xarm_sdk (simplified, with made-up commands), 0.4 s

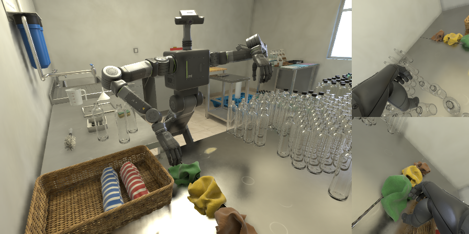R 408 -420 85, 3 0 -100, 100 9 3, 47, tips 15 16 124, 21 78 125, 4 78 125, -12 79 122, -27 80 109. L 438 148 383, 0 0 -100, -92 39 0, 51, tips 15 -14 124, 21 -80 125, 4 -80 125, -13 -81 122, -27 -83 110. Base. Camera 1037 -816 604, -77 52 -38, 57 82 -4
right.set_servo_cartesian([408.0, -420.0, 85.4, 178.3, -0.1, 95.3])
right.set_gripper_position(418)
right.move_thumb(15.1, 15.8, 124.3)
right.move_index(20.8, 77.8, 125.4)
right.move_middle(4.2, 78.2, 125.3)
right.move_ring(-12.5, 78.8, 121.9)
right.move_little(-27.1, 80.4, 109.4)
left.set_servo_cartesian([437.6, 148.2, 383.2, -179.8, -0.1, -112.9])
left.set_gripper_position(455)
left.move_thumb(14.5, -13.8, 124.0)
left.move_index(20.9, -79.9, 124.8)
left.move_middle(3.9, -80.4, 125.0)
left.move_ring(-12.9, -80.7, 121.9)
left.move_little(-27.1, -83.0, 109.6)
base.move(0.0, 0.0, 0.0)

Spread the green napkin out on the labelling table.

right.set_servo_cartesian([410.8, -421.8, 50.6, 178.3, -0.2, 94.5])
right.move_thumb(15.2, 15.4, 124.3)
right.move_index(20.9, 78.2, 125.4)
right.move_middle(4.1, 78.1, 125.3)
right.move_ring(-12.5, 78.6, 121.8)
right.move_little(-27.3, 81.1, 109.4)
left.set_servo_cartesian([437.8, 148.2, 383.1, -179.8, -0.1, -112.9])
left.set_gripper_position(456)
left.move_thumb(14.7, -14.1, 123.9)
left.move_index(20.9, -80.1, 124.8)
left.move_middle(3.9, -80.5, 125.0)
left.move_ring(-12.8, -80.9, 121.9)
left.move_little(-27.0, -83.0, 109.7)
base.move(0.2, 0.0, 0.0)
